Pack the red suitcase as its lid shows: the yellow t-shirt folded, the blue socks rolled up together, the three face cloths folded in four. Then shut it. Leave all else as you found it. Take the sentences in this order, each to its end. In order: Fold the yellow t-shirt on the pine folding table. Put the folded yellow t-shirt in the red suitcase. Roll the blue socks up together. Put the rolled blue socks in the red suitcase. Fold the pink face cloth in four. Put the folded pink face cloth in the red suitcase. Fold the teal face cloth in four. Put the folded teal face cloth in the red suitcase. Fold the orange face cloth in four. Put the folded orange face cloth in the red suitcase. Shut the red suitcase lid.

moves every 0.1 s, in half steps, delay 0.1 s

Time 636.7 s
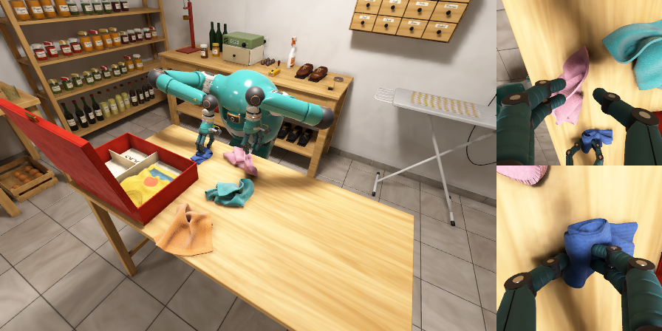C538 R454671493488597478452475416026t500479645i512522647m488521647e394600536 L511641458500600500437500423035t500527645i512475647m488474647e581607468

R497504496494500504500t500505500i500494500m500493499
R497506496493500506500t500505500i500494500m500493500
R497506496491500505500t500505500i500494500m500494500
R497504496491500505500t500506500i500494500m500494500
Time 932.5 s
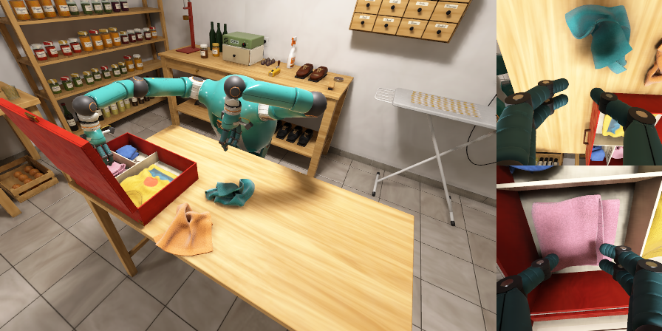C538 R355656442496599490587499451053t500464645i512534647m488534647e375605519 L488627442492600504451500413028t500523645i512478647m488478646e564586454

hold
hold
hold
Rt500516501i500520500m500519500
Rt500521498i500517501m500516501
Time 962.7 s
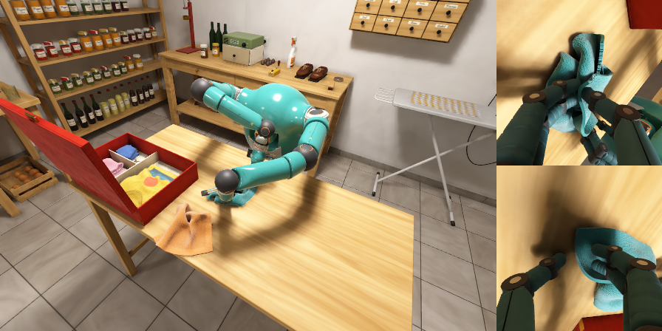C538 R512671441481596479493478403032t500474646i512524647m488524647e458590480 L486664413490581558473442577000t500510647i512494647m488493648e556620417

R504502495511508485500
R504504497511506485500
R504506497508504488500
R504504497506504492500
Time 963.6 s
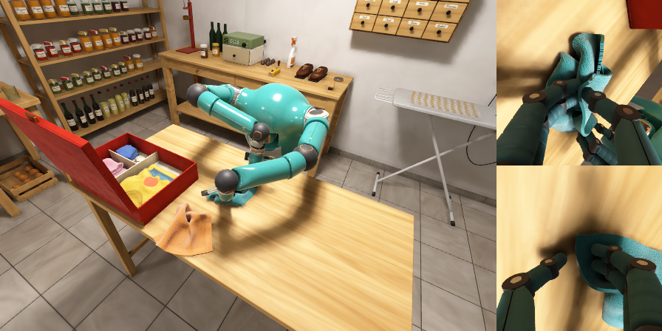C538 R513672440493599490485489402031t500475646i512524647m488524647e454595480 L486664413490581558473442577000t500510647i512494647m488493648e556620417

R500504500
R500504500
R500506500
R500506500
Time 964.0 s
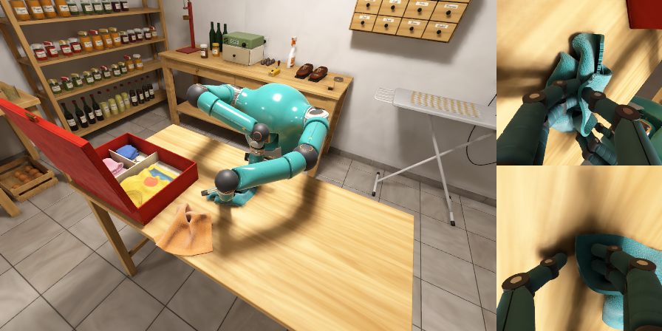C538 R513673440493599491485490402031t500476645i512524647m488524647e454595480 L486664413490581558473442577000t500510647i512494647m488493648e556620417

hold
Rt500499500
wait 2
R499504497498500499500t500504500i500495500m500495500
R499504497496500500500
R498504495495500502500t500504500i500495500m500495500
R499502493495500502500t500504500i500495500m500495500
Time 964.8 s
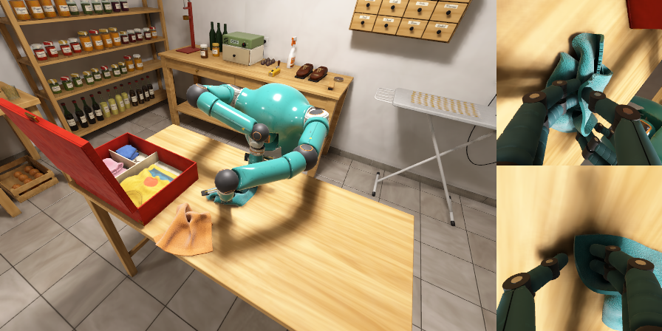C538 R513673440493599490485489402026t500478645i512521647m488520647e453595480 L486664413490581558473442577000t500510647i512494647m488493648e556620417

R499502493493500501500t500504500i500495500m500495500
R498502495493500501500t500504500i500495500m500495500
R498502495495500502500t500504500i500495500m500495500
R499502493495500502500t500504501i500495500m500495500
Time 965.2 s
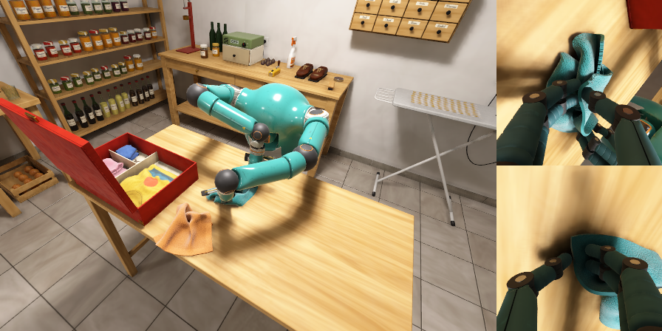C538 R513673439493599485485484402016t500482645i512515647m488515647e453595480 L486664413490581558473442577000t500510647i512494647m488493648e556620417

R499502493493500501500t500504501i500495500m500495500
R498502495t500504500i500495500m500495500
R498502495496500500500t500505500i500495500m500495500
R498500495495498502500t500505500i500494500m500495500
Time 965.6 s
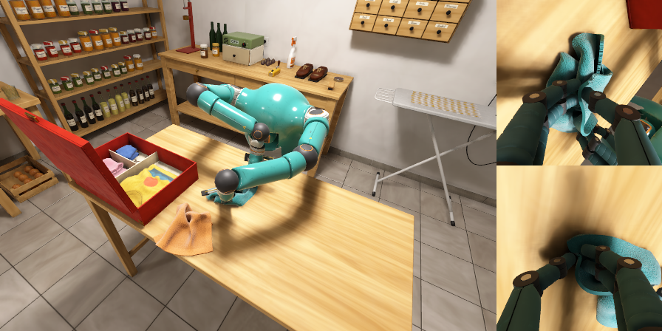C538 R513673437492598482485481403005t500487646i512510647m488509647e453594480 L486664413490581558473442577000t500510647i512494647m488493648e556620417

R498500495495498502500t500505500i500494500m500495500
R499502497t500506499i500493499m500494499
Rt500503499i500497499m500498499
R500504500t500511495i500491496m500492496
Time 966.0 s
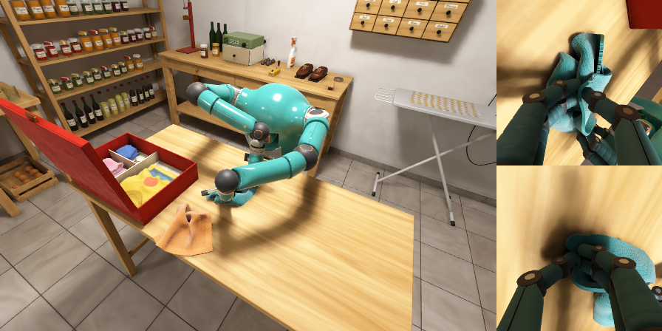C538 R512672436491597478486477404000t500489647i512507648m488506647e453594480 L486664413490581558473442577000t500510647i512494647m488493648e556620417

Rt500518491i500485493m500487493
R500504500t500522488i500482491m500483491
Rm500484492
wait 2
R499496502
R499490502502498501500
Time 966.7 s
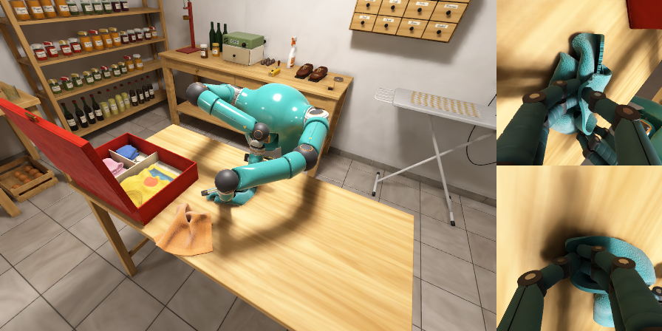C538 R512673436491597478486477404000t500491646i512505647m488504646e453594480 L486664413490581558473442577000t500510647i512494647m488493648e556620417

R500484504504496502500
R500480504504496502500
R498478504504494502500
R498478504504494502500
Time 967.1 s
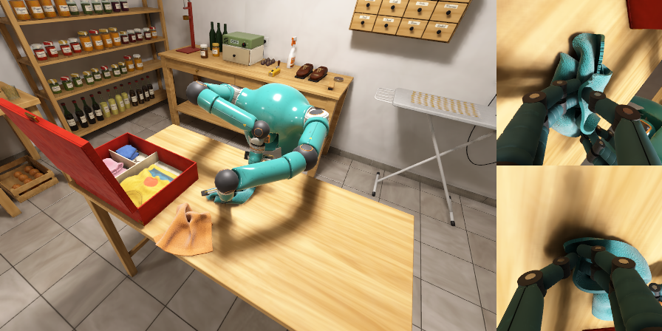C538 R512669437491598480489479403000t500491645i512505647m488504646e453592481 L486664413490581558473442577000t500510647i512494647m488493648e556620417

R498478504504496502500
R500478504504496502500
R498482504504496502500
R498488504
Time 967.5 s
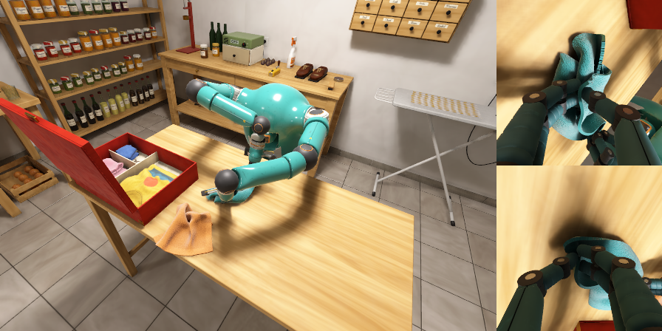C538 R512664438490598482493482402000t500491645i512505647m488504646e453591482 L486664413490581558473442577000t500510647i512494647m488493648e556620417

R499494502
hold
hold
R500496500503494499500 L498494499498496499500
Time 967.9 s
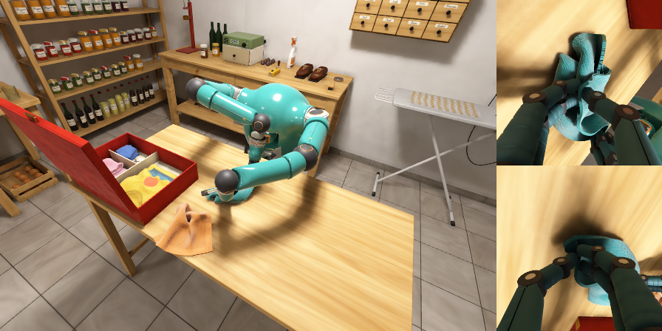C538 R512663438490598483493482402000t500491645i512505647m488504646e453590482 L486664413490581558473442577000t500510647i512494647m488493648e556620417

R499490502503490499500 L499488497496492498500
R499484502503486499500 L501484498495490497500
R500482504503482499500 L501482498493490497500
R500482504504482500500 L501482498491488496500
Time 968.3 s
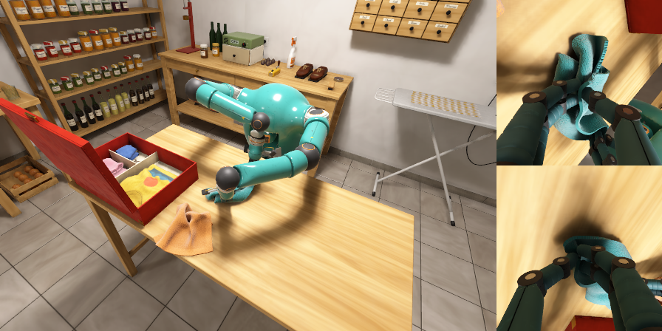C538 R512661439492598484499484401000t500491645i512505647m488504646e452590483 L486662413489582556469444577000t500510647i512494647m488493648e558618416

R500482504504482500500e495492506 L501480498490486498500
R501482503503482499500e495492506 L501480498492488498500
R500482504503482499500e493496506 L502480496493488497500
R498482504504480500500e493496506 L502484496491488496500
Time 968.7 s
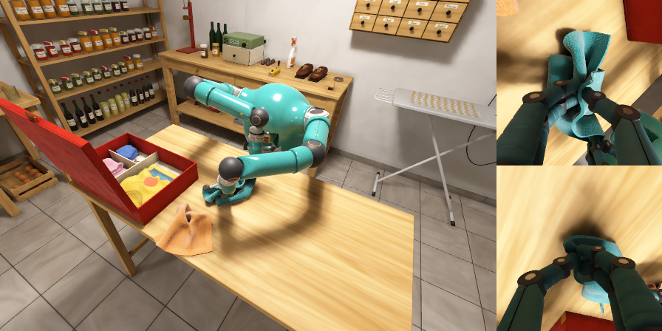C538 R512657439494599486513486402000t500491645i512505647m488504646e451589484 L486657412485586549461450577000t500510646i512494647m488493648e562614415

R498482504505482498500t500520490 L502482496491486496500
R500482504505482498500 L502482496491486496500
R498484504503482499500 L503484499491488496500
R496484503503482499500 L503482499492488498500
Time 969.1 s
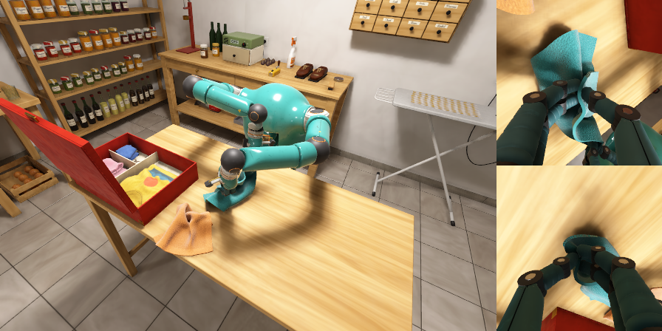C538 R511653441497599488528490405000t500491645i512505647m488504646e449588485 L486653411484590540451457576000t500510646i512494647m488493648e565609415

R496484503504482500500 L503482499492488498500
R497484501504482500500 L504484497493486497500
R496484503503482499500 L504484497493486497500
R496486503502482501500 L504484497495486496500
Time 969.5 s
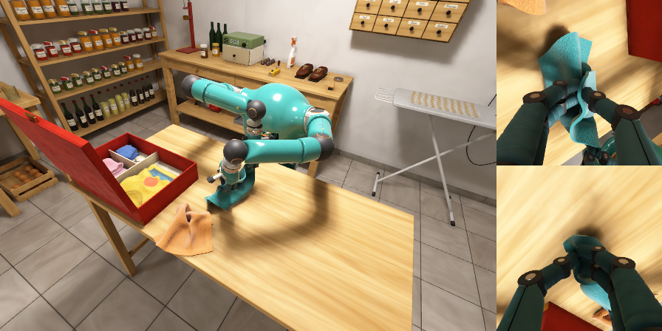C538 R511650441499600491540492409000t500491645i512505647m488504646e448589486 L487650410482592533443462573000t500510646i512494647m488493648e568606415

R496486503502480501500 L503486499495486496500
R496486503502480501500 L504486497495484496500
R494486504502482501500 L506484496495484496500
R494486504502482501500 L506486496497486496500
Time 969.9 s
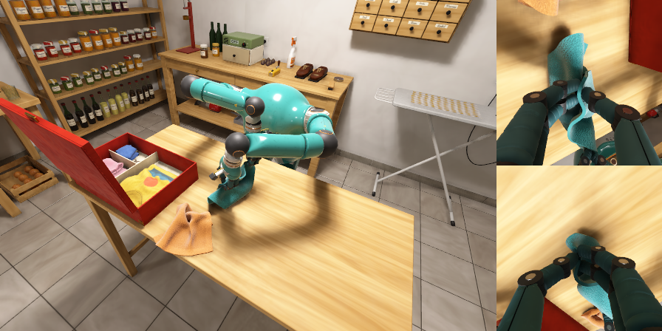C538 R510647442500600492552493415000t500491645i512505647m488504646e447589486 L487647410481594529435466568000t500510646i512495647m488493648e569603416

R495486502503482499500 L505486498497486496500
R495486502504482500500e500492504 L505486498495484496500
R494486504504482502500e500492504 L506486496495484496500
R496486505502482501500 L506486496495486496500
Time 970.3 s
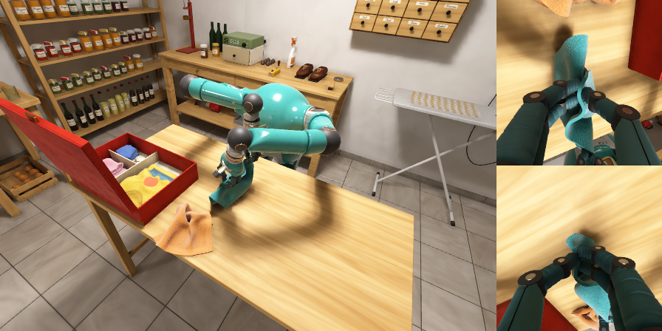C538 R509644442501600494563495422000t500491645i512505647m488504646e446588487 L489644409481595524427470561000t500510646i512495647m488493648e571601416

R494488504502482501500 L506486496495486496500
R494488504502482501500 L506488496495484496500
R494488504502482501500 L506488496497484496500
R494488504502482501500 L506486496497484496500
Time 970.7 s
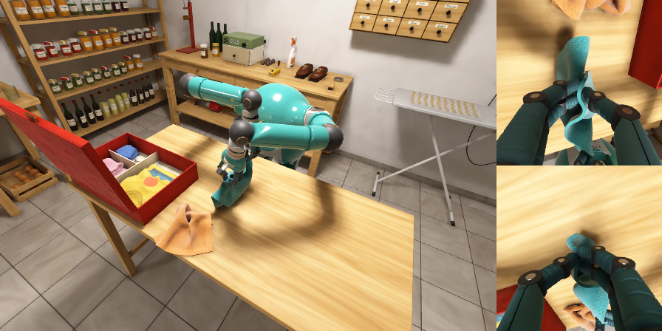C538 R507641443500600495573496431000t500491645i512505647m488504646e446588487 L490641408482597518420474554000t500510646i512495647m488493648e572598417

R493488506502482501500 L508486497495486496500
R493486506503480499500 L508486497495486496500
R492486503502480501500 L508486497495484496500
R492488503502482501500 L506488496495484496500
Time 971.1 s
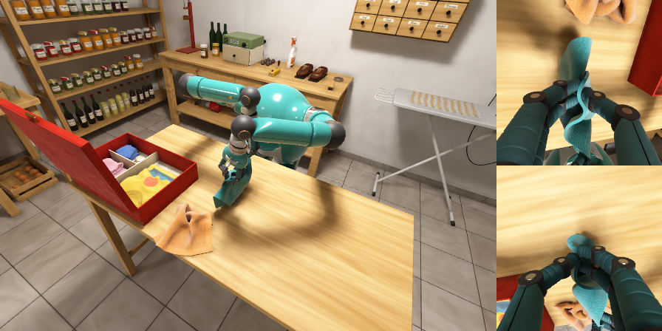C538 R506638444501600497582497442000t500491645i512505647m488504646e444588488 L492638408482597514413478545000t500510646i512495647m488493648e573595418

R494488504502482501500 L507488494495486496500
R494486504504482502500 L508488497497486496500
R494486504504482502500 L508486497497484496500e501480507
R494486504502482501500e497494505 L508486497495484496500
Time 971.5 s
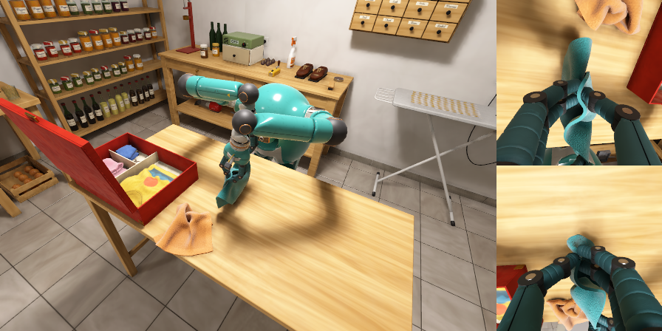C538 R504636445500600499589499454000t500491645i512505647m488504646e444588488 L493636407484598509408482536000t500509646i512495647m488493648e574593418

R491486505502482501500e497492507 L506486496495484496500
R491486505502482501500 L506486496498484495500
R494488504503480499500 L508486497498484495500
R492486503501480498500 L508486497500484496500
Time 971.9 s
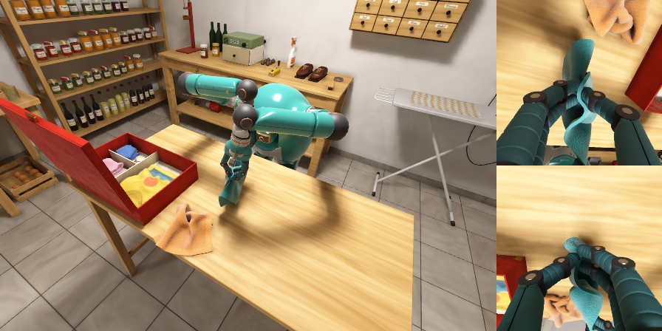C538 R503633446500600500594500466000t500492645i512505647m488504646e444587489 L495633406486599505404486525000t500509646i512495647m488493648e574589420

R492486503500482500500 L508486497500484496500
R490486502500482500500 L508484497500484496500
R490486502500482500500 L510484498499484497500
R488486501500482500500 L512486499500484496500
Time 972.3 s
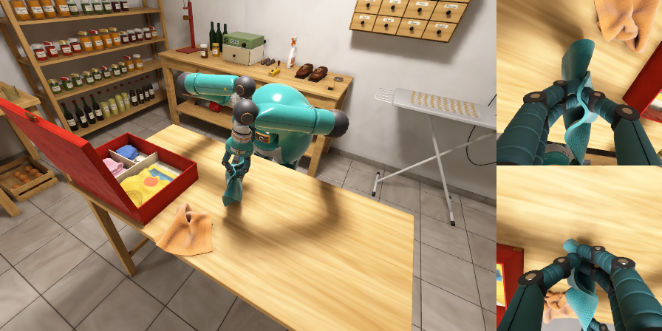C538 R501630446500600501598500480000t500492645i512505647m488504646e443587490 L497629405489599503401489513000t500509646i512495647m488493648e574587421

R488486501500482500500 L512486499500482496500
R487484500500482500500 L510484498502482496500
R487484500500482500500 L512484499502484496500
R487484499500480500500 L512486499500484496500
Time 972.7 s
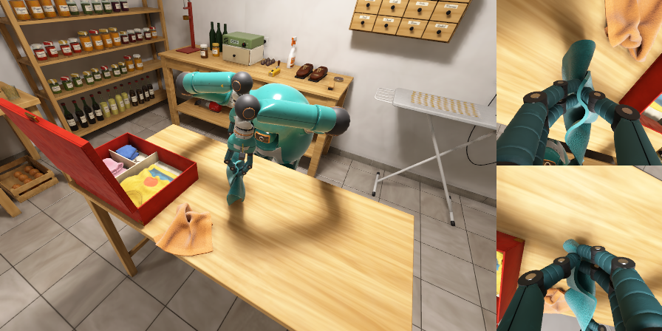C538 R498626447500600501600500495000t500492645i512505647m488504646e441587491 L500626405492600502400492499000t500509646i512495647m488493648e575585422

R487486499500480500500e497492507 L512486499500484496500
R487486499500482500500e496490509 L513484500500484496500
R487484500500482500500e497486512 L513484501499482497500
R487486499500482500500e497486512 L513486501499482497500
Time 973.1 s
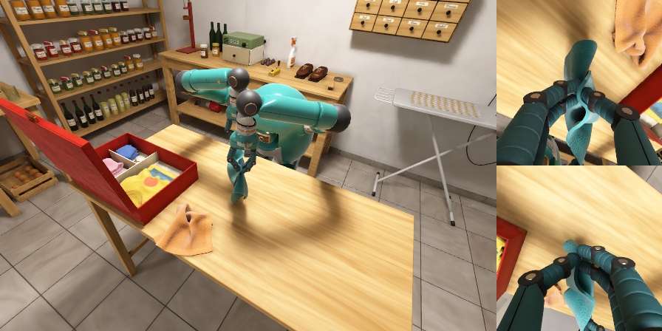C538 R496623446500600501600500508000t500492645i512505647m488504646e441586492 L502623405494600501401494488000t500509646i512495647m488493648e575583423

R488486497500482500500e498488510 L513486501500484496500
R488486497500482500500e497494507 L511484501502484496500
R486486498500482500500 L510486502502484496500
R486486496500480500500 L510486502500482496500
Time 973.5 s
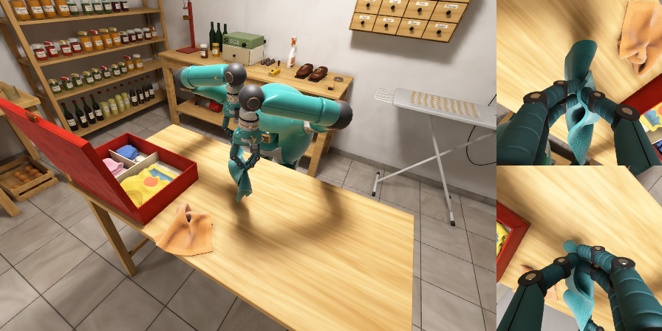C538 R493620446500600501598499521000t500492645i512505647m488504646e440584493 L505620405496600500403496476000t500509646i512495647m488493648e576581424

R489486495500480500500 L512486503500482496500
R491488496500482500500e500494504 L510488502500484496500
R491488496499482502500e501490507 L510488502500484496500
R489488495497482501500e501488507 L509488504501482498500
